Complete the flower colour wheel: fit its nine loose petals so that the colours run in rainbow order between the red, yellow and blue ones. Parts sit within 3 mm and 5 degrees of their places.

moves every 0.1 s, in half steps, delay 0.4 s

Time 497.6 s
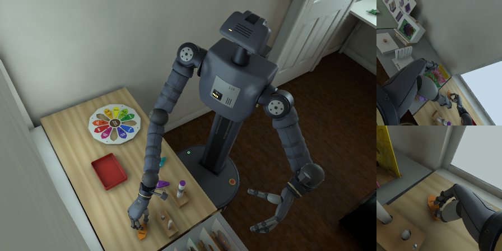C552 R487823355521593469433490427009t515533625i525557626m506558626r490540566l479539559e496768469 L579718337412546511494465593096t515512623i521394624m504394625r487393622l472396602e656752390

Rm500501499r500500498l500500499
Rt500506499l500500498
Rt500504499i500497499r500500498
Rr500501498l500500498
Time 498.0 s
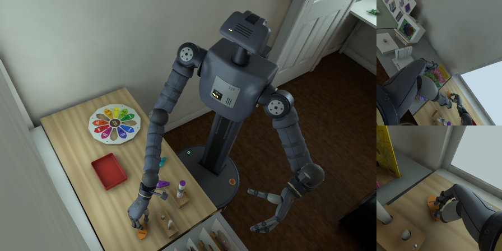C552 R487823355521593469433490427008t515531625i524557625m506553626r490540566l479539559e496768469 L579718337412546511494465593096t515512623i521394624m504394625r487393622l472396602e656752390

hold
hold
R500494500
R500488500
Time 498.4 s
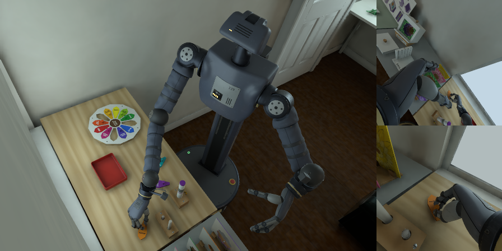C552 R488823355521593469433490427007t515533624i524556626m506554625r490540564l479539558e496768469 L579718337412546511494465593096t515512623i521394624m504394625r487393622l472396602e656752390

R499478502
R497468505500502500500e485498510
R491462520500508500500e483506523
R483462539499514502500e483516539
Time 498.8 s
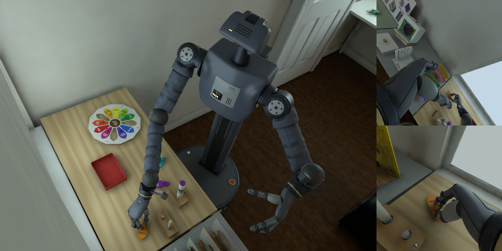C552 R488822355521593469433490427007t514533624i524556626m506555625r490541563l479539557e496768469 L579718337412546511494465593096t515512623i521394624m504394625r487393622l472396602e656752390

R472470562499522502500
R464476581498528499500
R459480594498532499500
R456484599497536501500
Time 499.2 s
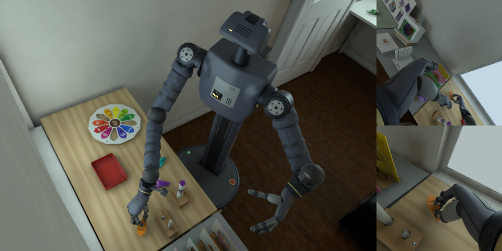C552 R486814360519593467429490430007t514533624i524556626m506555625r490541563l479539557e492770474 L579718337412545511494465593096t515512623i521394624m504394625r487393622l472396602e656752390

R456486599499536502500e498522577
R456488599500536500500e498516574
R455490601500536500500e503514573
R455494601499536502500e509512571
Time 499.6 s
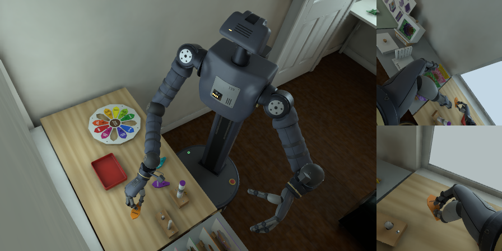C552 R478810376512592463417489446007t514533624i524556626m506555625r490541563l479539557e491775486 L579718337412545511494465593096t515512623i521394624m504394625r487393622l472396602e656752390

R455494601499536502500e508508568
R455494601499536502500e510504565
R454496600499538502500e511502563
R455498598499538502500e510500560
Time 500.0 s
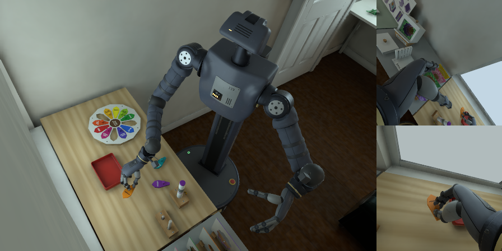C552 R467807400499592460404488473007t514533624i524556626m506555625r490541563l479539557e492780506 L579718337412545511494465593096t515512623i521394624m504394625r487393622l472396602e656752390

R456498599499536502500
R456498599501536503500
R456500599502536501500
R455500598499538502500t502504500m500499500e509492551
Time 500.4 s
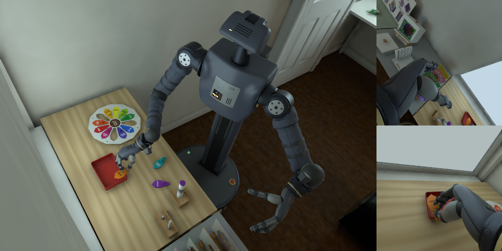C552 R458806419489591460401486497007t514533624i524556626m506555625r490541563l479539557e493780517 L579718337412546511494465593096t515512623i521394624m504394625r487393622l472396602e656752390

R455500598499538502500
R455500598501536503500
R455502598501536503500
R455504598501536503500e511488538
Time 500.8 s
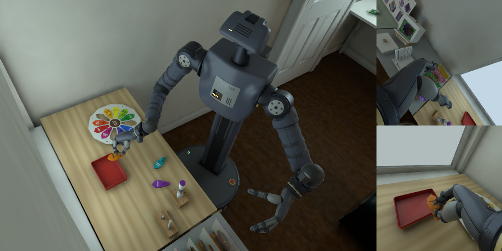C552 R449805440478591465404486523007t514533624i524556626m506555625r490541563l479539557e496780530 L579718337412545511494465593096t515512623i521394624m504394625r487393622l472396602e656752390

R456504597502536501500e507488536
R456506597502536501500e509490530
R455508598501538503500e511492526
R455508598501538503500e510492524
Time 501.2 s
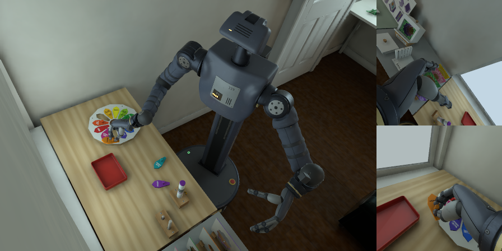C552 R439806462467590471414484548007t515533625i524556626m506554625r490541563l479539557e499778540 L579718337412546511494465593096t515512623i521394624m504394625r487393622l472396602e656752390

R457510595501536503500e508494518
R458514591501534503500e507496513
R464520578502530501500e505498507
R471526560502522501500
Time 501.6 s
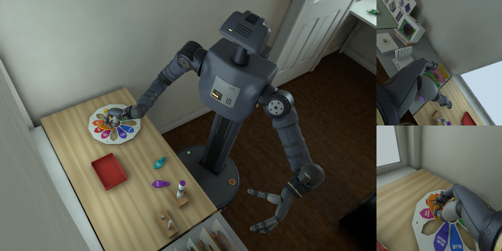C552 R429807484460590481430483570007t515533625i524556626m506554625r490541563l479539557e501775547 L579718337412546511494465593096t515512623i521394624m504394625r487393622l472396602e656752390

R484528537502514501500
R492528518502508501500
R496522507
R499514502
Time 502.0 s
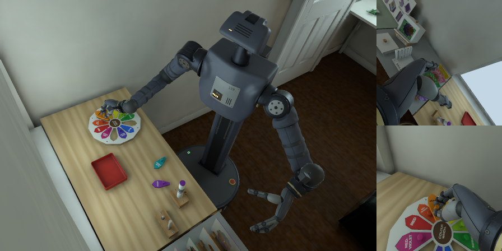C552 R420810502456589492448482584007t515533625i524556626m506554625r490541563l479539557e502774550 L579718337412546511494465593096t515512623i521394624m504394625r487393622l472396602e656752390

R500506500
hold
hold
hold
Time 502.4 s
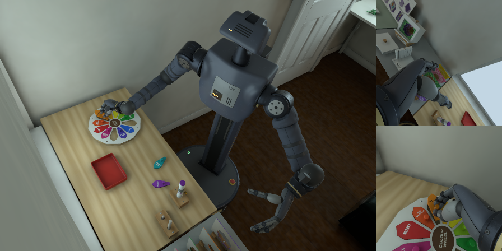C552 R418816506455589495453481586007t515533625i524556626m506554625r490541563l479539557e503775549 L579718337412546511494465593096t515512623i521394624m504394625r487393622l472396602e656752390

hold
R501500498
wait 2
Rt500504499
hold
R500500500498500499500
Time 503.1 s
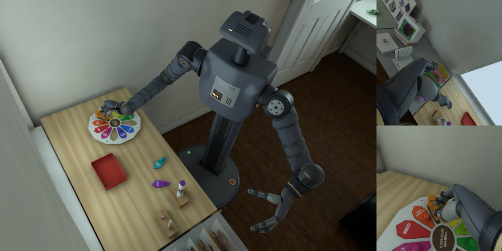C552 R418816506455589495453481586007t515533625i524556626m506554625r490541563l479539557e503775549 L579718337412546511494465593096t515512623i521394624m504394625r487393622l472396602e656752390

R499500502497498494500
R499504502497496489500
R501508503498496487500
R502512501497496489500
R503510499
